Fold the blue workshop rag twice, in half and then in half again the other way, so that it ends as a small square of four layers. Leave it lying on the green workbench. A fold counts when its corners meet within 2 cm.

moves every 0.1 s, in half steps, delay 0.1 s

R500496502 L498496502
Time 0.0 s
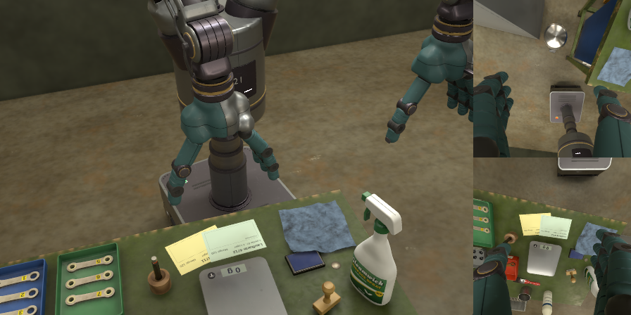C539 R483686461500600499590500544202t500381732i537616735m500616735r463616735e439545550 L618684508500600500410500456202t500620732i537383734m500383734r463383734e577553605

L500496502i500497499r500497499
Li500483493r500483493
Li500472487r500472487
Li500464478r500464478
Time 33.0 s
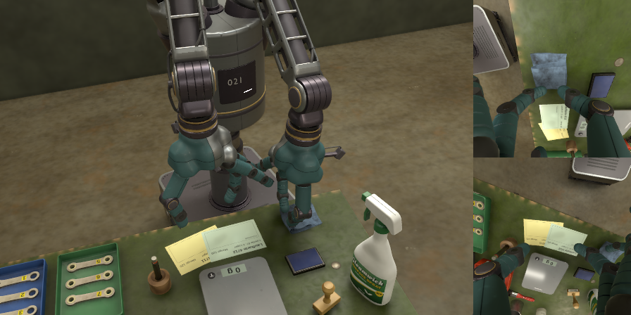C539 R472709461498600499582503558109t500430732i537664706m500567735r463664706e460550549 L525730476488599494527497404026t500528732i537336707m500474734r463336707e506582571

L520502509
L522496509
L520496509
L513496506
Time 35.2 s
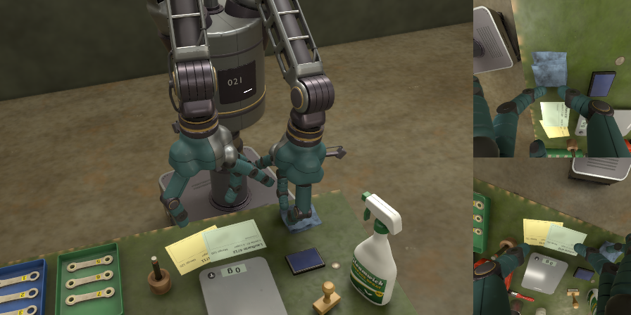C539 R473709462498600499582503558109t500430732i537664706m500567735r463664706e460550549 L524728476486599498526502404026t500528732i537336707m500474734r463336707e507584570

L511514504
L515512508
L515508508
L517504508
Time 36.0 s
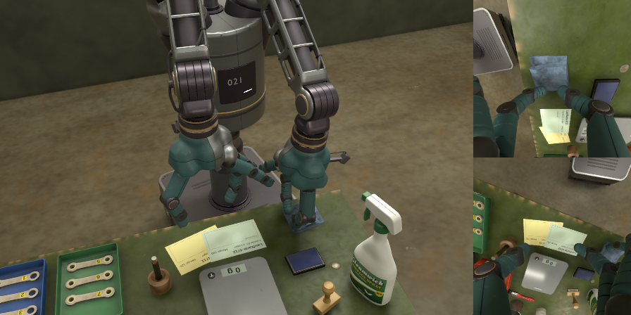C539 R473709462498600499582503558109t500430732i537664706m500567735r463664706e460550549 L528733477486599498526502403026t500528732i537336707m500474734r463336707e510587569

hold
hold
Lt500501500
L501494504
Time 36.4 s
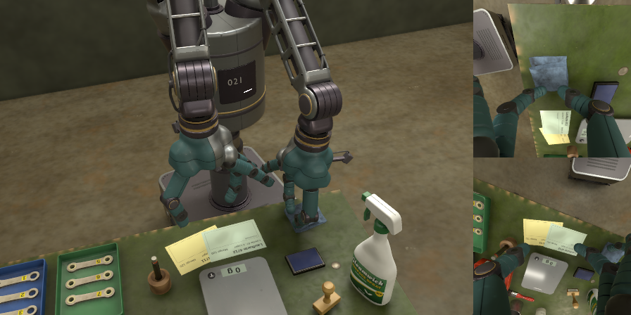C539 R473709462498600499582503558109t500430732i537664706m500567735r463664706e460550549 L529733477486599498526502403026t500528732i537336707m500474734r463336707e511587569

L501486504
L500478502
L492474499
L484474498
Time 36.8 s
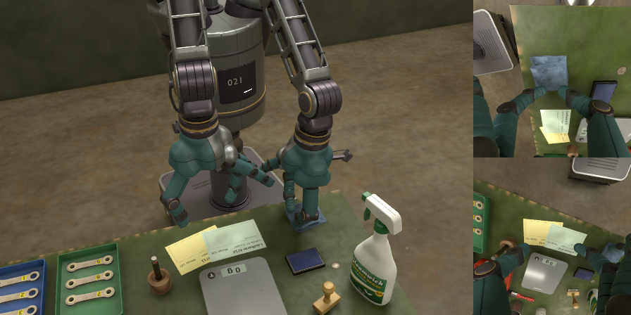C539 R473709462498600499582503558109t500430732i537664706m500567735r463664706e460550549 L529731477486599498526502403026t500529732i537336707m500474734r463336707e510585569

L477482497
L479490497
L486496498
hold
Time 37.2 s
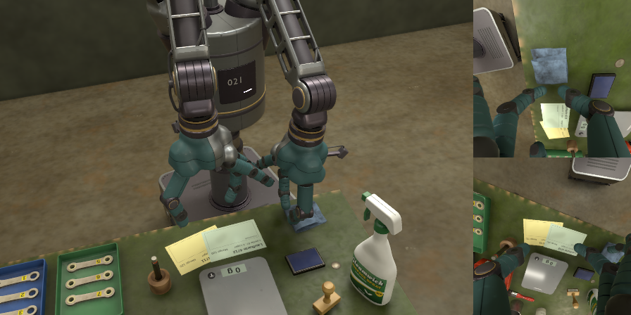C539 R473709462498600499582503558109t500430732i537664706m500567735r463664706e460550549 L525728476487599498526502404026t500529732i537336707m500474734r463336707e508585570

hold
hold
L505504505498496500500
L509512507498492500500
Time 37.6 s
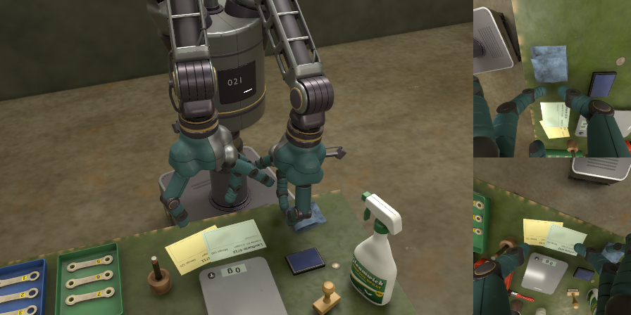C539 R473709462498600499582503558109t500430732i537664706m500567735r463664706e460550549 L524728476486599498526502403026t500529732i537336707m500474734r463336707e508585570

L511516508498492500500
L513512508500494500500
L513506508500496500500
L513502506
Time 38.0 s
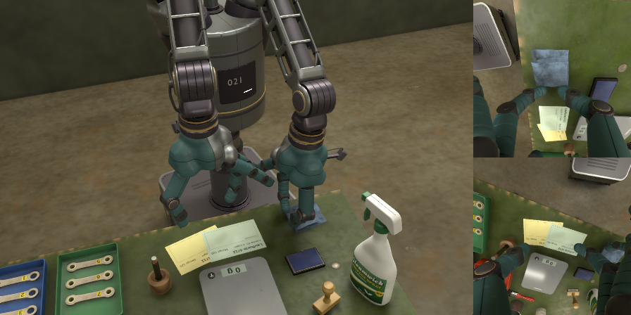C539 R473709462498600499582503558109t500430732i537664706m500567735r463664706e460550549 L526731476486599497531501405026t500529732i537336707m500474734r463336707e508585570

L515500508
L515498508
L515496508
L513496508
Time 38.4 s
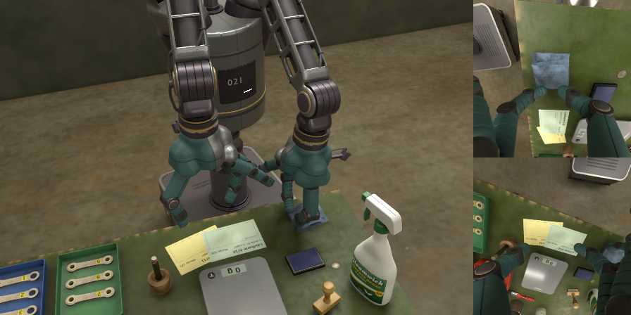C539 R473709462498600499582503558109t500430732i537664706m500567735r463664706e460550549 L529732477486599497532501405026t500529732i537336707m500474734r463336707e510585570

L515496508
L513496508
L509496505
hold
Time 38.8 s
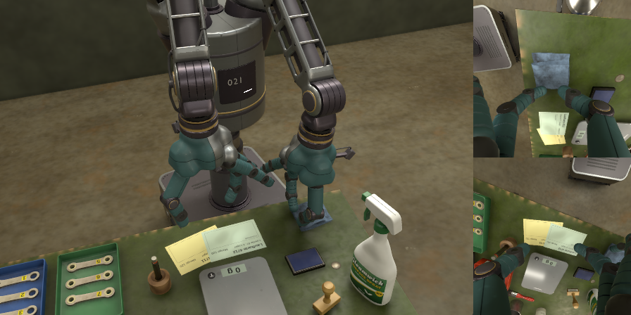C539 R473709462498600499582503558109t500430732i537664706m500567735r463664706e460550549 L532732478486599497532501405026t500529732i537336707m500474734r463336707e512584570

hold
hold
L503484504t500503500m500497500
L505472505m500496500
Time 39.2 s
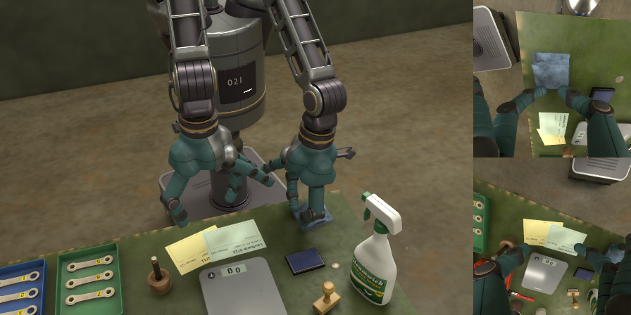C539 R473709462498600499582503558109t500430732i537664706m500567735r463664706e460550549 L532732478486599497532501405026t500529732i537336707m500474734r463336707e512585570

L518466511497500505500t500503500
L533472519496500511500
L554482524494500515500
R503496504 L561490527492500517500
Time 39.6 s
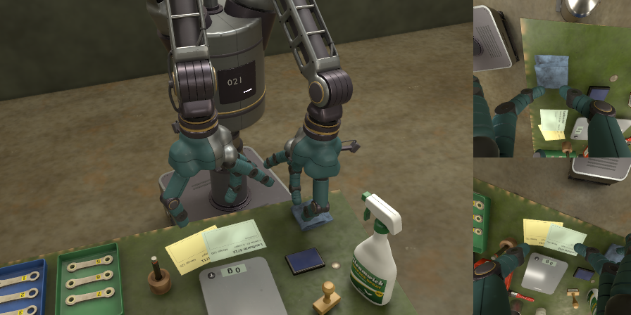C539 R473709462498600499582503558109t500430732i537664706m500567735r463664706e460550549 L535727480484599495532500405033t500532732i537336707m500471734r463336707e515579572

L563496529492500517500e586494505
L559496528492500517500e584500506
L548496523492500515500e572504505
R498496502 L535496519496500511500e555506504
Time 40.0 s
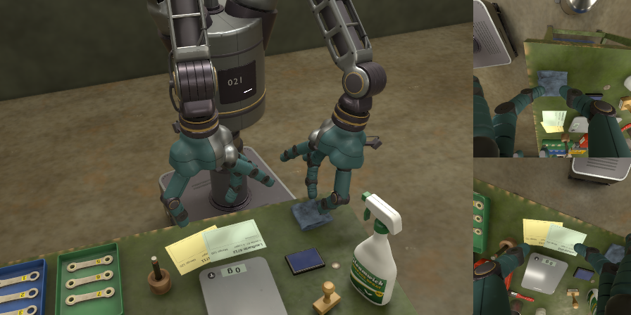C539 R473709462498600499582503558109t500430732i537664706m500567735r463664706e460550549 L547727485473596490531499405034t500532732i537336707m500470734r463336707e531575574

L520496511e532510499
L507496505500500502500e512514496
hold
hold
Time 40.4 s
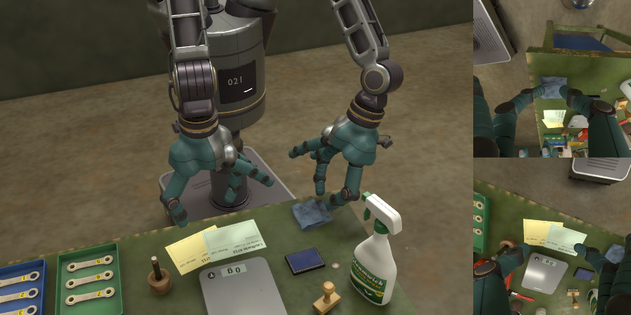C539 R473709462498600499582503558109t500430732i537664706m500567735r463664706e460550549 L551727487468594487531498405034t500532732i537336707m500470734r463336707e539574575

L503510504500498500500
L507526507500496500500
L507534507
R502496502 L505526503
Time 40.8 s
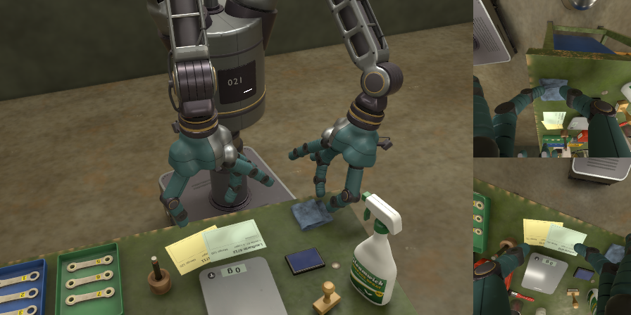C539 R473709462498600498582503558109t500430732i537664706m500567735r463664706e460550549 L552729487468594488532498405034t500532732i537336707m500470734r463336707e539576575

L500518502
L501516504
R501496504 L501510504
hold
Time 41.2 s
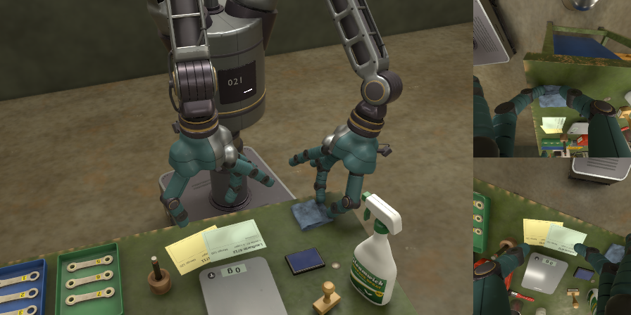C539 R473709461498600499582503558109t500430732i537664706m500567735r463664706e460550549 L552734487468594487533498406033t500532732i537336707m500471734r463336707e540579573

hold
Lm500499501
Lt500498501m500501501
Lt500496501m500504501
Lt500496500
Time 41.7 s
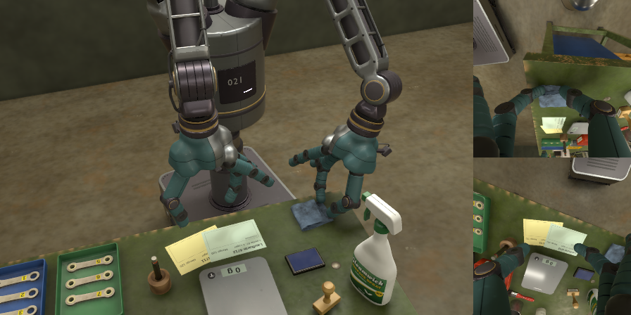C539 R473709462498600499582503558109t500430732i537664706m500567735r463664706e460550549 L552734487468594487533498406032t500531732i537336707m500471734r463336707e540579573

Lt500494500m500505500
Lt500494500m500505500
Lm500504500
Lt500494499m500504500
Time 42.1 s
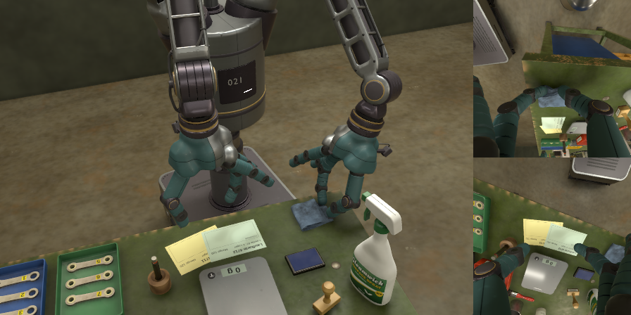C539 R473709461498600499582503558109t500430732i537664706m500567735r463664706e460550549 L553734486469594486533497406023t500528733i537336707m500477734r463336707e540578574

Lt500493499m500504500
Lm500504500
Lt500494500m500504501
Lt500495500m500504501
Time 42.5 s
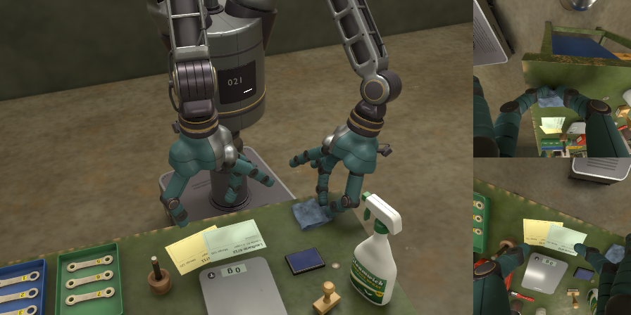C539 R473709462498600499582503558109t500430732i537664706m500567735r463664706e460550549 L553734486469594486533496406014t500524732i537336707m500482734r463336707e540578574

Lt500494500m500504501
Lt500494499m500505500
Lt500493499m500505500
Lm500505500
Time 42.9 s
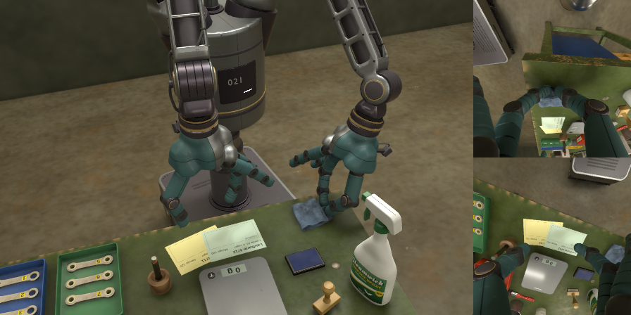C539 R473709462498600499582503558109t500430732i537664706m500567735r463664706e460550549 L553734486469594486533497406005t500521732i537336707m500487735r463336707e540578574

Lt500494500m500505500
Lt500494500m500506500
Lt500493499m500501499
Lt500493497i500501500m500508496r500501501
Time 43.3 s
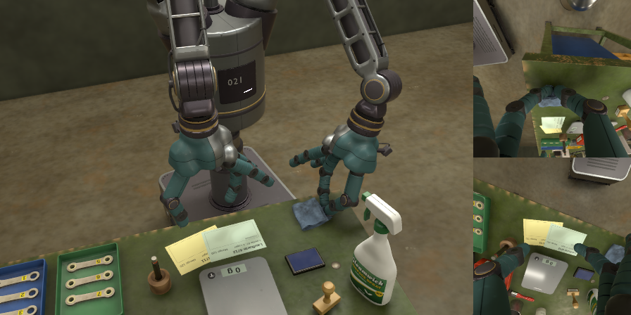C539 R473709462498600499582503558109t500430732i537664706m500567735r463664706e460550549 L553734486469594486533497406001t500519733i537336707m500489736r463336707e540578574

Lt500484493i500504504m500522490r500508506
Lt500477489i500508507m500535482r500510508
Lt500474488i500510508m500538480r500510508
Li500512509r500510507
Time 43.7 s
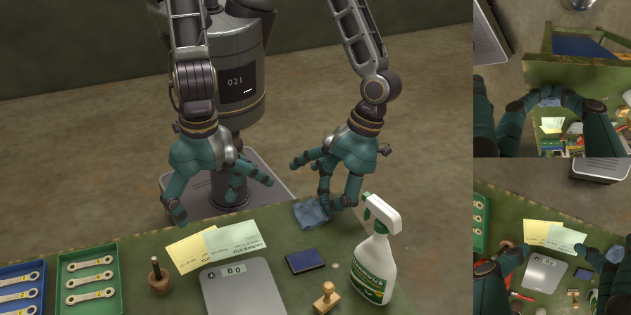C539 R473709462498600499582503558109t500430732i537664706m500567735r463664706e460550549 L553734486469594486533496406000t500518732i537343713m500490735r463344713e540578574

Li500510508r500510507
Li500509506r500511507
Li500509506r500511507
Li500507504r500511506
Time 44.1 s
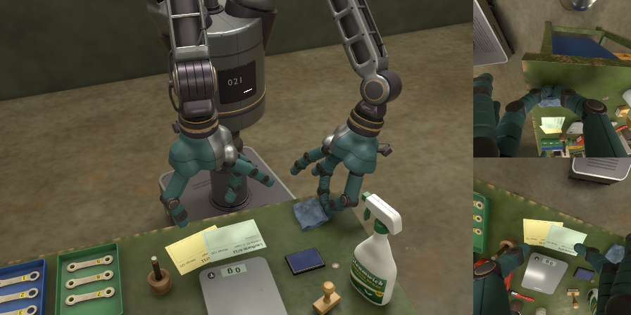C539 R473709462498600499582503558109t500430732i537664706m500567735r463664706e460550549 L553734486469594486533497406000t500518732i537357723m500490735r463357722e540578574

L497508509i500506503r500511506
L497496509i500505502r500511506
L497482509i500506503r500509505
L499468506i500507503r500507503
